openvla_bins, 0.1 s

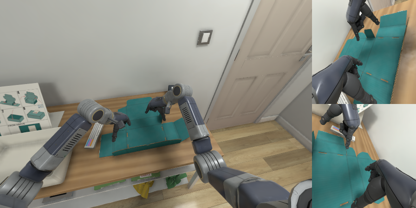R -7 62 718, -5 70 71, -90 -34 27, 69, tips 15 -12 123, 15 101 125, 6 44 74, -10 40 66, -22 39 60. L -169 136 643, -7 80 60, -47 50 -73, 73, tips 15 13 123, 16 -106 124, 6 -44 76, -10 -40 69, -21 -38 66. Base. Camera 657, 0 -72 -69

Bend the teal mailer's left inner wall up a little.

128 130 127 128 128 128 185 128 128 128 128 128 128 128 128 128 128 128 128 128 128 128 127 128 128 128 128 128 186 128 124 129 128 130 129 128 128 128 128 128 128 128 128 128 128 128 128
